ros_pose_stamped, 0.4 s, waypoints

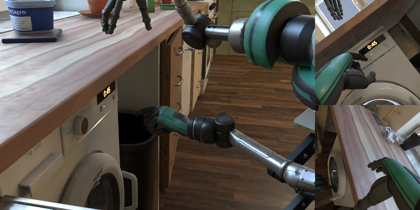R 449 -420 992, 0 0 -100, 100 0 0, 96, tips 15 -12 123, 21 106 124, 4 106 125, -13 107 122, -28 104 102. L 440 -336 715, 41 -63 -66, -36 55 -75, 10, tips 30 -50 119, 25 -108 123, 5 -41 92, -10 -34 79, -20 -33 64. Camera 870 398 1120, -49 -79 -36, -85 53 0
right_pose: {position: {x: 0.4494, y: -0.4199, z: 0.9919}, orientation: {x: -0.707, y: -0.708, z: 0.000, w: 0.000}}
right_gripper: {position: 0.0960}
right_thumb: {thumb_x: 0.0149, thumb_y: -0.0120, thumb_z: 0.1231}
right_index: {index_x: 0.0211, index_y: 0.1056, index_z: 0.1242}
right_middle: {middle_x: 0.0039, middle_y: 0.1063, middle_z: 0.1253}
right_ring: {ring_x: -0.0126, ring_y: 0.1067, ring_z: 0.1216}
right_little: {little_x: -0.0282, little_y: 0.1044, little_z: 0.1022}
left_pose: {position: {x: 0.4397, y: -0.3361, z: 0.7146}, orientation: {x: -0.261, y: 0.872, z: -0.397, w: 0.117}}
left_gripper: {position: 0.0103}
left_thumb: {thumb_x: 0.0298, thumb_y: -0.0495, thumb_z: 0.1190}
left_index: {index_x: 0.0248, index_y: -0.1085, index_z: 0.1227}
left_middle: {middle_x: 0.0050, middle_y: -0.0412, middle_z: 0.0924}
left_ring: {ring_x: -0.0102, ring_y: -0.0338, ring_z: 0.0787}
left_little: {little_x: -0.0204, little_y: -0.0334, little_z: 0.0641}

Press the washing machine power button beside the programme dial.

right_pose: {position: {x: 0.4490, y: -0.4195, z: 0.9924}, orientation: {x: -0.707, y: -0.707, z: 0.000, w: 0.000}}
left_pose: {position: {x: 0.4388, y: -0.3363, z: 0.7151}, orientation: {x: -0.261, y: 0.871, z: -0.398, w: 0.118}}
left_gripper: {position: 0.0960}
left_thumb: {thumb_x: 0.0153, thumb_y: 0.0120, thumb_z: 0.1228}
left_index: {index_x: 0.0211, index_y: -0.1056, index_z: 0.1249}
left_middle: {middle_x: 0.0045, middle_y: -0.1063, middle_z: 0.1247}
left_ring: {ring_x: -0.0122, ring_y: -0.0988, ring_z: 0.1227}
left_little: {little_x: -0.0266, little_y: -0.0988, little_z: 0.1056}
